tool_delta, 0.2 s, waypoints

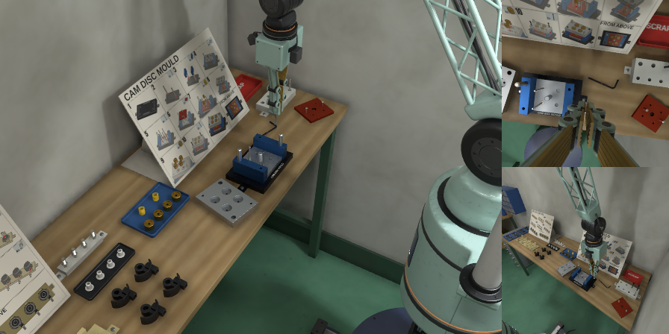R 82 965 1299, 0 100 2, 50 -2 86, 3. Camera 1122, 1 68 73, 100 -1 0

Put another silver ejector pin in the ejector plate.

R479443517502499500497
